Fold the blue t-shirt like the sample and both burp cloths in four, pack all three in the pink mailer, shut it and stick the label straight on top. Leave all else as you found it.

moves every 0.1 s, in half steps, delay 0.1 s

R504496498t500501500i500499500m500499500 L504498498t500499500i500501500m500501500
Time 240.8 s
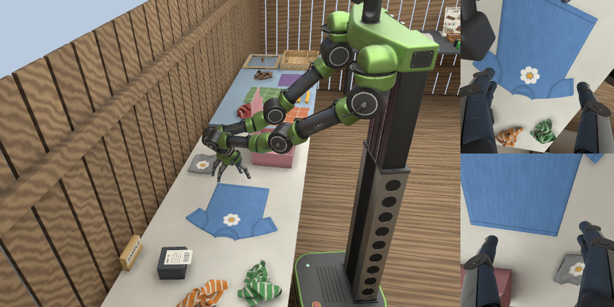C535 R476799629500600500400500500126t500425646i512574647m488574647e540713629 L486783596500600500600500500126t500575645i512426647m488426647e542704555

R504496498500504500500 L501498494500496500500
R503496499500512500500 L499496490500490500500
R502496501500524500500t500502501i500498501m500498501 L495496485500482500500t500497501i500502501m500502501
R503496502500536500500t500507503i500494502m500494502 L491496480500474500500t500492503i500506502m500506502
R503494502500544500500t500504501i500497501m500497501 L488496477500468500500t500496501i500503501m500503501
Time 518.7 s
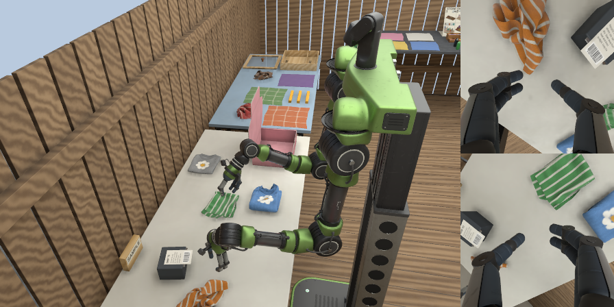C535 R479777564475597506574515566039t500471646i512528647m488528647e586759578 L467794479486599504443489581045t500532645i512469647m488469647e568760472

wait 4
R503500502
hold
hold
hold
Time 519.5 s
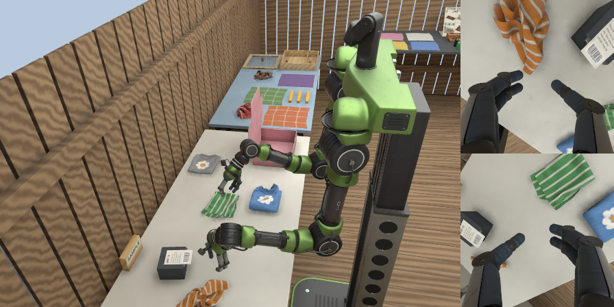C535 R480778564475597506574515566039t500471646i512528647m488528647e587759579 L467794479486599504443489581045t500532645i512469647m488469647e568760472

L504508500498506499500
L509520501499512497500
L513536501498520496500
L516548500496528495500
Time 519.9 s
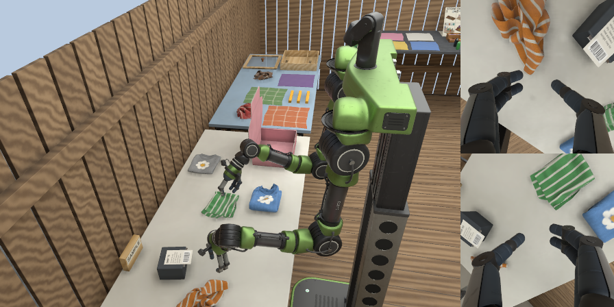C535 R480778564475597506574515566039t500471646i512528647m488528647e587759579 L468797479487599504447490584045t500532645i512469647m488469647e568760472

L516558500494532494500
L514560499494534494500
L514562499497534493500
L512562500497534493500
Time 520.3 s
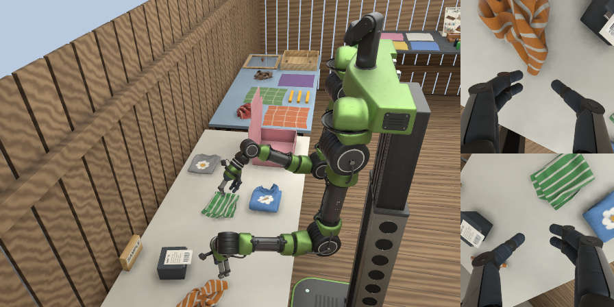C535 R480778564475597506574515566039t500471646i512528647m488528647e587759579 L470807479492600503464494593045t500532645i512469647m488469647e567760472

L512562500495534492500
L509562501494534494500
L508562502496526495500
L505562503496518495500
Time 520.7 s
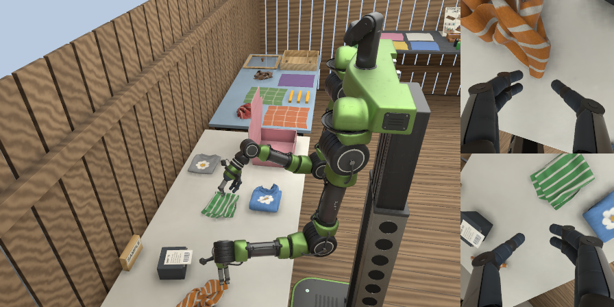C535 R480778564475597506574515566039t500471646i512528647m488528647e587759579 L471818479496600501482498598045t500532645i512469647m488469647e563759471

L505562503499510495500
L503560502499506495500
L502552501
L503542499499502497500
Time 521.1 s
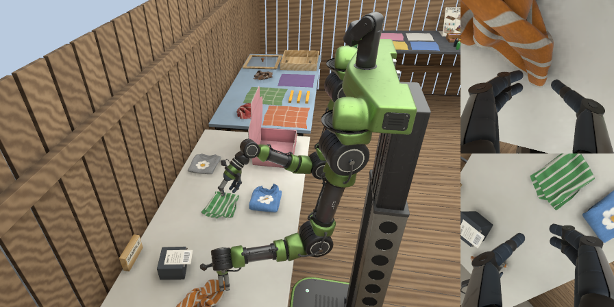C535 R480778564475597506574515566039t500471646i512528647m488528647e587759579 L472828480499600501486499599045t500532645i512469647m488469647e560759471

L503526499
hold
hold
hold
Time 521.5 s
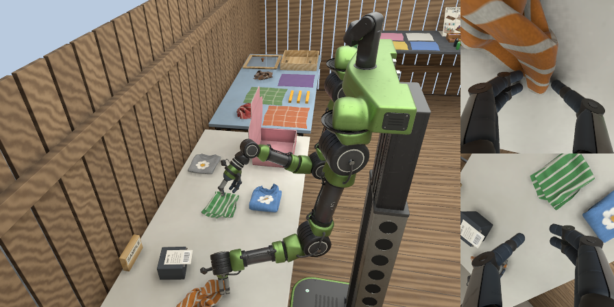C535 R480778564475597506574515566039t500471646i512528647m488528647e587759579 L472831479500600501487499599045t500532645i512470646m488469647e559759471

hold
Lt500495499i500503499m500504499
L502500501t500498500i500502500m500502500
Lt500494499i500505500m500505500
Lt500498501i500502501m500502501
Lt500496500i500502500m500503500
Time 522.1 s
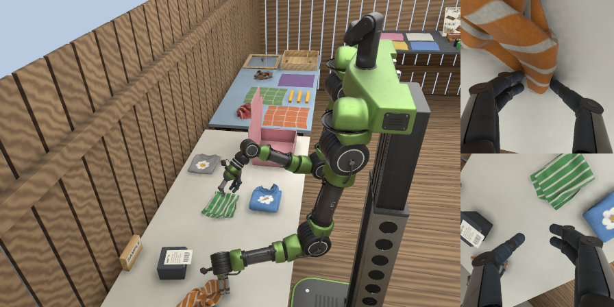C535 R480778564475597506574515566039t500471646i512528647m488528647e587759579 L472831479500600500487500599038t500527645i512472646m488473646e559759471

Lt500489497i500509498m500509498
Lt500479492i500517495m500517495
L502500501t500477491i500519495m500519494
Lt500485494
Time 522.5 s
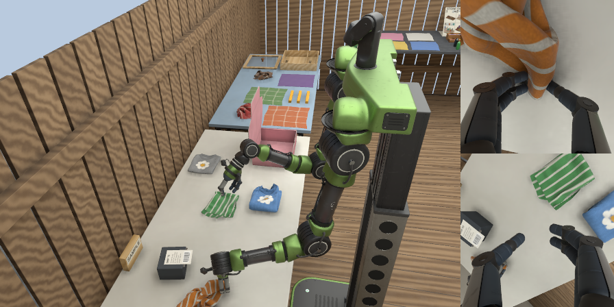C535 R480778564475597506574515566039t500471646i512528647m488528647e587759579 L472831479500600501487499599011t500512640i512484643m488485644e559759471

Lt500495499i500506499m500506499
Lt500501503i500502501m500502501
Lt500502503i500501501m500500501
L503500499i500501501m500500501
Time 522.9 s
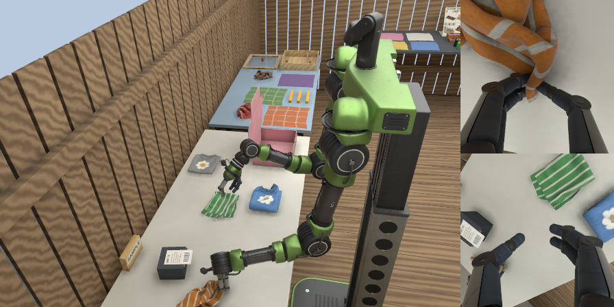C535 R480778564475597506574515566039t500471646i512528647m488528647e587759579 L472831480500600501487499599000t500507641i512490644m488490643e559759471

Lt500500501i500501501m500501501
Lt500499500i500502500m500502500
L502500501t500496499i500504499m500504499
Lt500491496i500508497m500508497
Lt500489495i500509496m500510496
Lt500486493i500512495m500512495
Lt500485493i500513495m500512495
Lm500512495
Lt500485492m500513494
Li500514494m500514494
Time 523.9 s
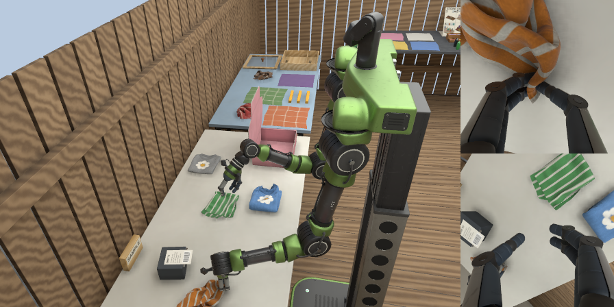C535 R480778564475597506574515566039t500471646i512528647m488528647e587759579 L472832480500600501487499599000t500505641i512492644m488493644e559759471

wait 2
R502494501 L502496501
R502482501e497486501 L502486501e497486501
R502466501e498468499 L502468501e497468501
R503448499e497452501 L503448499e497452501
R503434499e494444499 L503434499t500484492e500446500
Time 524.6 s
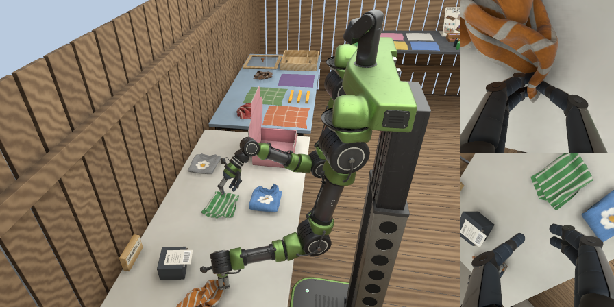C535 R479773564475597506574515566039t500471646i512528647m488528647e586755579 L472827480500600501487499599000t500505641i512492644m488493644e559755471

R503432499e494444499 L503432499e500444500
R502438501e496444500 L502438501e497444501
R502444501e498444499 L502444501t500484491e497444501
R502444501e498444499 L502444501i500515493m500515493e497444501
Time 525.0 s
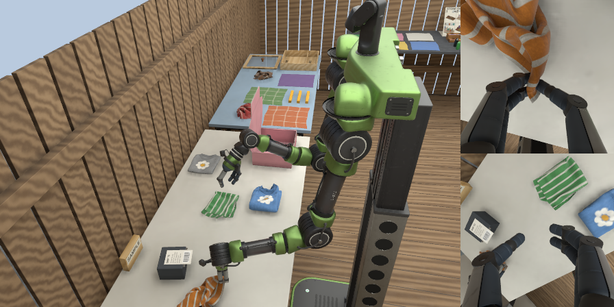C535 R480763564475597506574515566039t500471646i512528647m488528647e586746578 L472817480500600501487499599000t500504642i512492644m488492644e559746471

R502446501e500444500 L502444501e497444501
R504448500e500444500 L502446501e497444501
R504456500e504446500 L503456499e496444500
R504472500e503462499 L503472499e496460500
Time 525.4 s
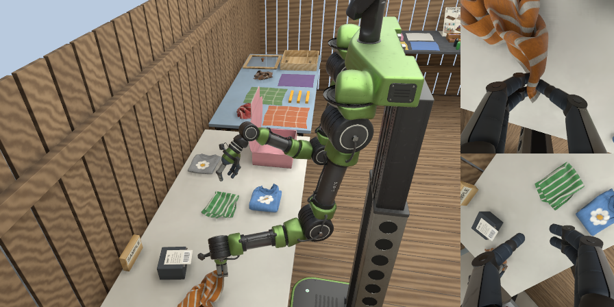C535 R480754564475597506574515566039t500471646i512528647m488528647e586736579 L472808480500600501487499599000t500504642i512492644m488492644e559736471

hold
R502496501
hold
hold
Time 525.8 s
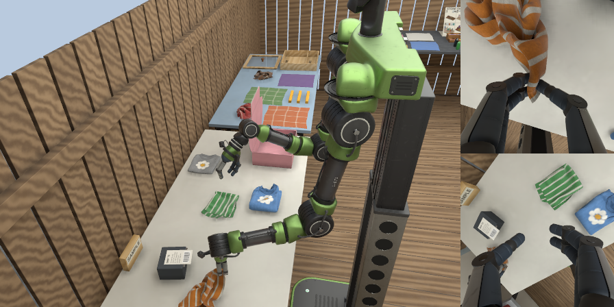C535 R480753564475597506574515566039t500471646i512528647m488528647e587734579 L472807479500600501487499599000t500504642i512492644m488492644e559734471

hold
hold
R504502505 L499484497501500503500
R505506510 L494468494501498505500
R509510520501500503500 L490444489503496511500
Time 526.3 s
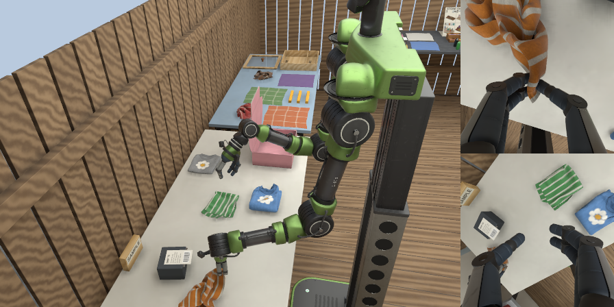C535 R480753564475597506574515566039t500471646i512528647m488528647e587734579 L472806479499600501487499599000t500504642i512492644m488492644e559734471

R510514525 L487428487503494514500
R513516529502500504500 L487418490505492515500
R512516531502500504500 L486414492504492516500
R512516531501500505500 L487412494506492518500
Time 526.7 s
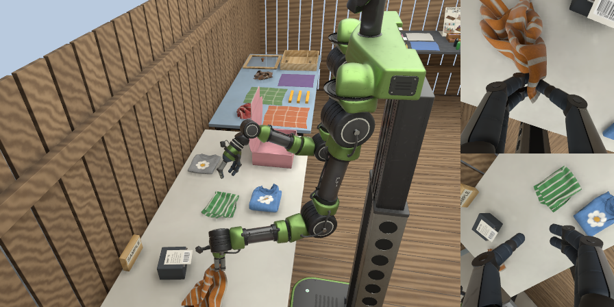C535 R481755568473596507574516566039t500471646i512528647m488528647e590734579 L469795477492600503484496599000t500504642i512492644m488492644e563734471

R510518530 L488412497506492518500
R510518530 L488414500507492516500
R509518531501500503500 L489414503507494516500
R512516531500500504500 L489414503506494518500
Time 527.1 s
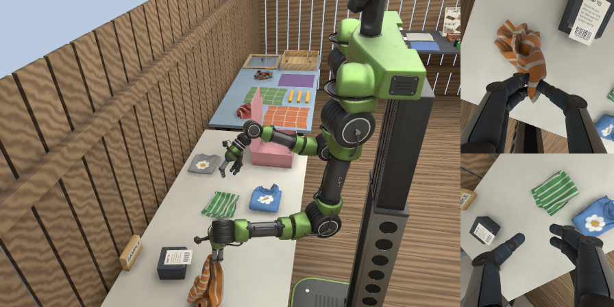C535 R482758573471596507573517566039t500471646i512528647m488528647e593735580 L466780477482598505480491597000t500504642i512492644m488492644e565735471

R512516531497500505500 L490414505506492518500
R513516529494500506500 L491412511506492518500
R514516532491500506500 L495410516507492516500
R514518532490498505500 L495410523508492517500
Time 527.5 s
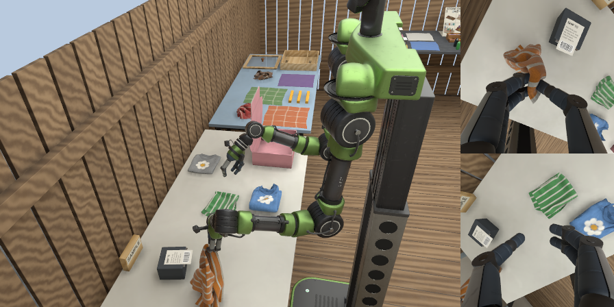C535 R483761578469595505573520566039t500471646i512528647m488528647e597735580 L464766478472596507477486596000t500504642i512492644m488493644e567735471

R514518532490498505500 L497410528508492517500
R512518531490498505500 L498412534508494517500
R513516529490498505500 L499414537508494517500
R514516527490498505500 L500420538508492517500
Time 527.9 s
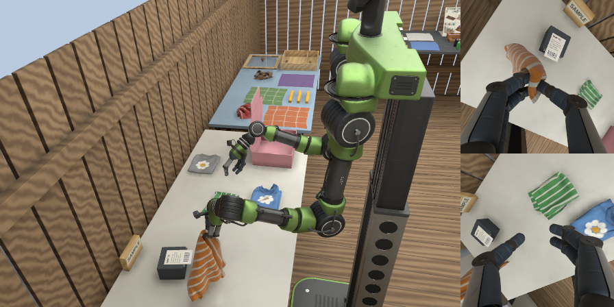C535 R485764583466594499571527565039t500471646i512528647m488528647e600735580 L463751483463592510474479594000t500504642i512492644m488493644e568735472

R515514525490498505500 L501426540508492517500
R513514524490500505500 L502432543508492517500
R513514524490500505500 L502440546510492515500
R512514523490498505500 L504446551509492512500
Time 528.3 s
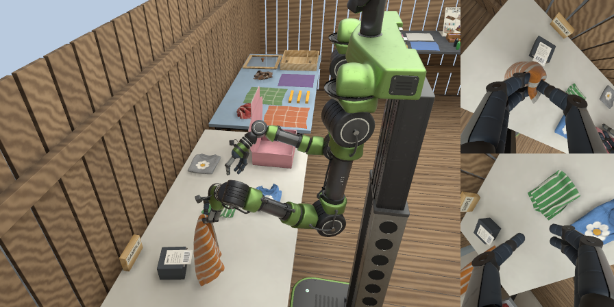C535 R487767587464593494570532564039t500471646i512528647m488528647e602735580 L462740489455588512473473592000t500504642i512492644m488493644e569735472

R511514521488498504500 L505450557510490511500
R511512521489498503500 L508452563508490510500
R510512518489498503500 L510456569509490508500
R510512518489498503500 L513458576509490508500
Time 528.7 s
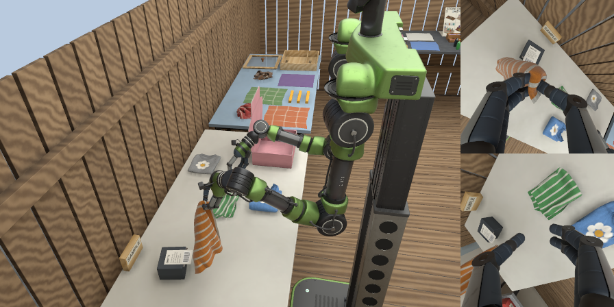C535 R488769591461591486569538562039t500471646i512528647m488528647e603735580 L463731499448584514469466589000t500504642i512492644m488493644e571735473

R510512518488498504500 L516462582509490508500
R510510518488498504500 L517466588509490508500
R510510515491498504500 L518472590509490508500
R509508512492498502500 L515478579509492508500
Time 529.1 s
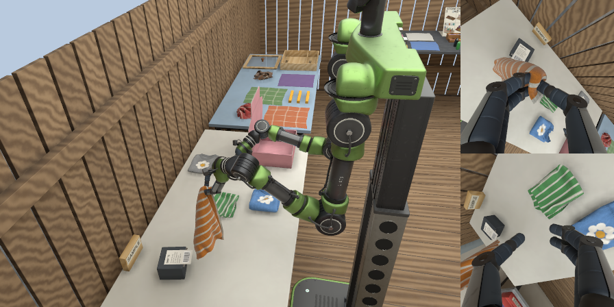C535 R490771594460589480567544560039t500471646i512528647m488528647e602735580 L464725513443581514465461585000t500504642i512492644m488493644e572735474

R506506509493498503500 L513484564508494507500
L509490538
R503500502497500501500
L504498505
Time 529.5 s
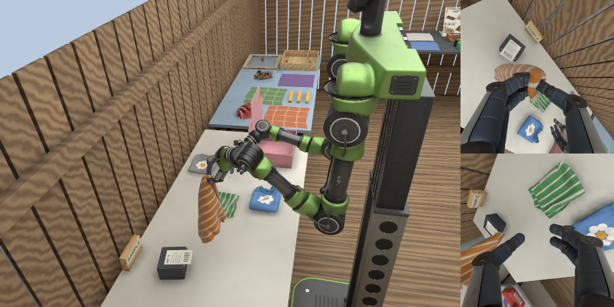C535 R490773595459588476566547559039t500471646i512528647m488528647e602735580 L466723523440579515464457583000t500504642i512492644m488493644e572735474

hold
hold
hold
hold
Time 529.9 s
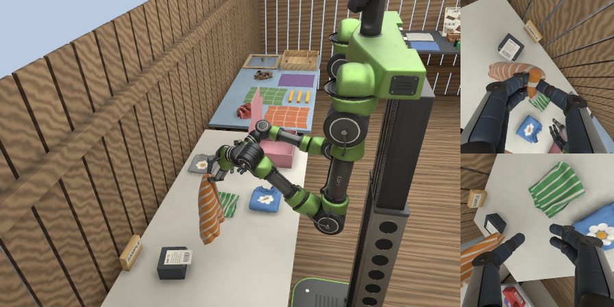C535 R490773595459588476566547559039t500471646i512528647m488528647e602735580 L466722523440579515464456582000t500504642i512492644m488493644e572735474

hold
hold
hold
hold
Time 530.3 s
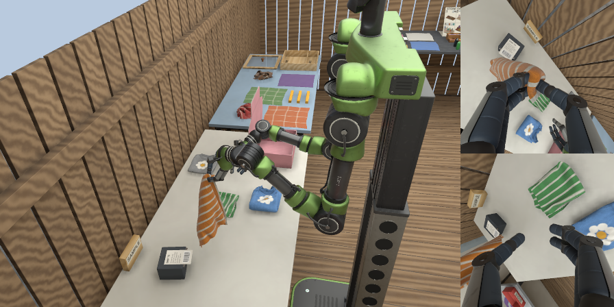C535 R490773595459588476566547559039t500471646i512528647m488528647e602735580 L466723523440579515464456582000t500504642i512492644m488493644e572735474

hold
hold
hold
hold
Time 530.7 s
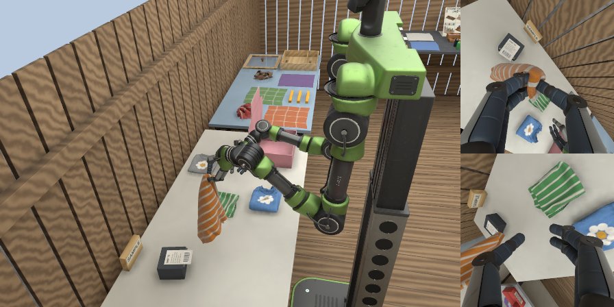C535 R490773595459588476566547559039t500471646i512528647m488528647e602735580 L466723523440579515464456582000t500504642i512492644m488493644e572735474

hold
hold
hold
hold
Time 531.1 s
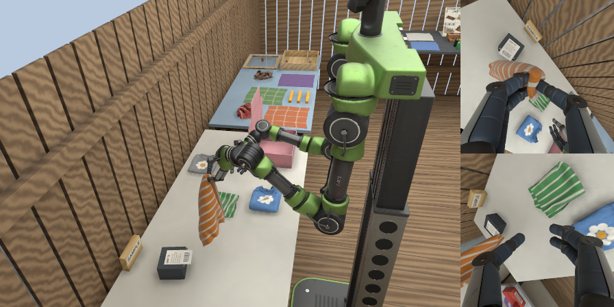C535 R490773595459588476566547559039t500471646i512528647m488528647e602735580 L466723523440579515464456582000t500504642i512492644m488493644e572735474

hold
hold
hold
hold
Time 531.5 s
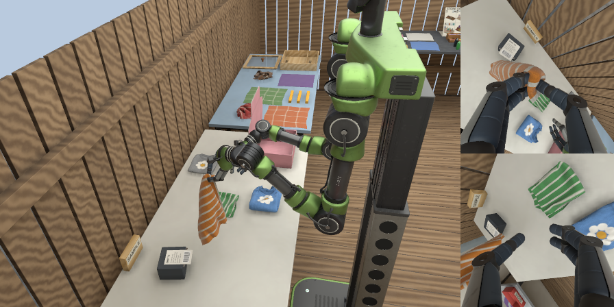C535 R490773595459588476566547559039t500471646i512528647m488528647e602735580 L466723523440579515464456582000t500504642i512492644m488493644e572735474

hold
hold
hold
hold
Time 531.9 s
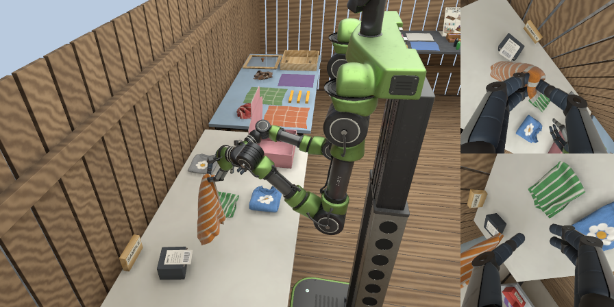C535 R490773595459588476566547559039t500471646i512528647m488528647e602735580 L466723523440579515464456582000t500504642i512492644m488493644e572735474

hold
hold
hold
hold
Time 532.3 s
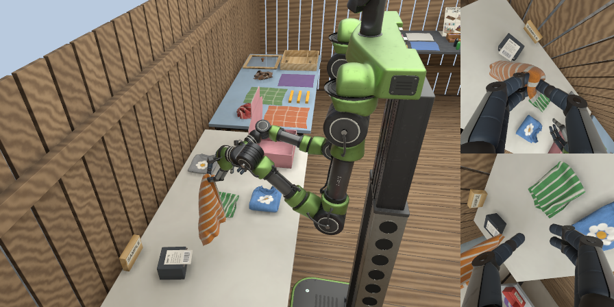C535 R490773595459588476566547559039t500471646i512528647m488528647e602735580 L466723523440579515464456582000t500504642i512492644m488493644e572735474

hold
hold
hold
hold
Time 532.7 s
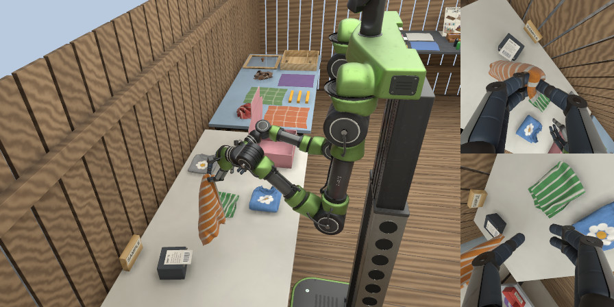C535 R490773595459588476566547559039t500471646i512528647m488528647e602735580 L466723523440579515464456582000t500504642i512492644m488493644e572735474

hold
hold
hold
hold
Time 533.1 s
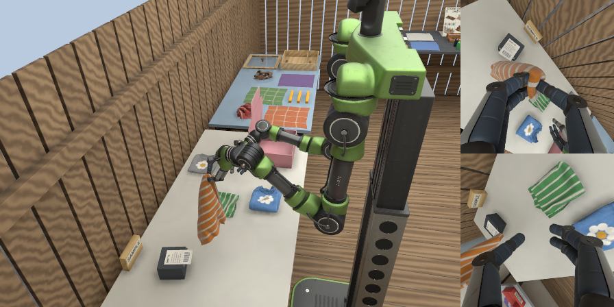C535 R490773595459588476566547559039t500471646i512528647m488528647e602735580 L466723523440579515464456582000t500504642i512492644m488493644e572735474

hold
hold
hold
hold
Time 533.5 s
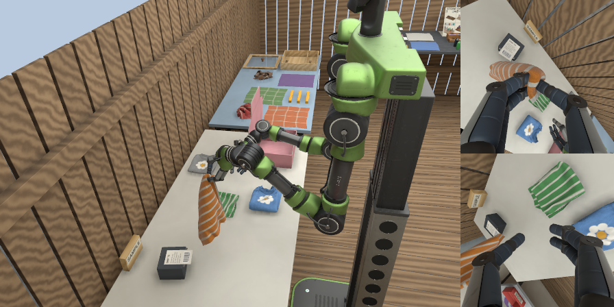C535 R490773595459588476566547559039t500471646i512528647m488528647e602735580 L466723523440579515464456582000t500504642i512492644m488493644e572735474

hold
hold
hold
hold
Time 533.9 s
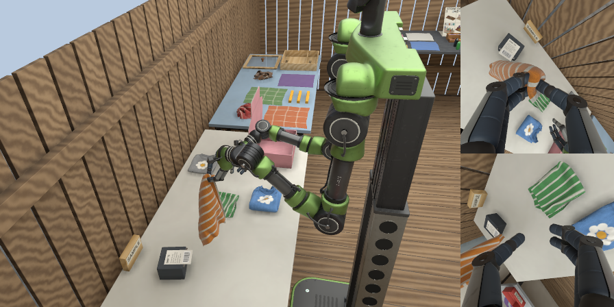C535 R490773595459588476566547559039t500471646i512528647m488528647e602735580 L466723523440579515464456582000t500504642i512492644m488493644e572735474

hold
hold
hold
hold
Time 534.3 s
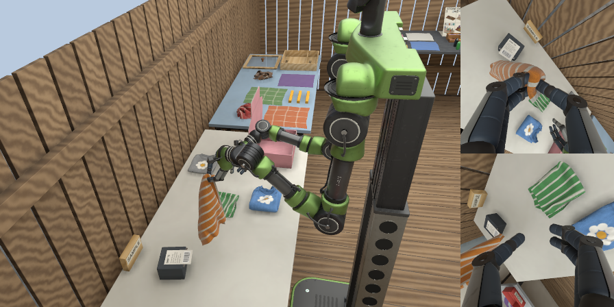C535 R490773595459588476566547559039t500471646i512528647m488528647e602735580 L466723523440579515464456582000t500504642i512492644m488493644e572735474

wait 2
R504500486504496505500 L504498498500498500500
R507502474510490511500t500499500i500501500m500501500
R512506453516484519500 L503498499500494500500
R516508439521480527500 L503496499500492500500
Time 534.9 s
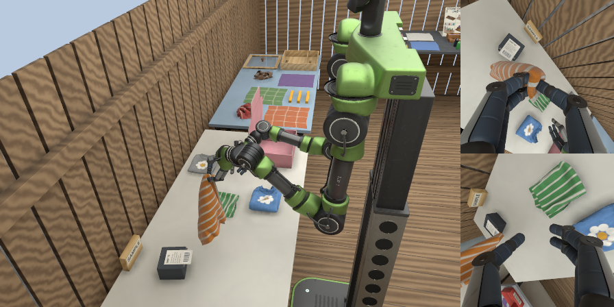C535 R491773593457587477563547562040t500471646i512528647m488528647e605735579 L466723523440579515463456582000t500504642i512492644m488493644e572735474

R518510429524478531500 L503496502500492500500
R519510427525476532500 L503494502500492500500
R516510428525476532500 L503496502500492500500
R518512429525474532500 L502496501502490501500
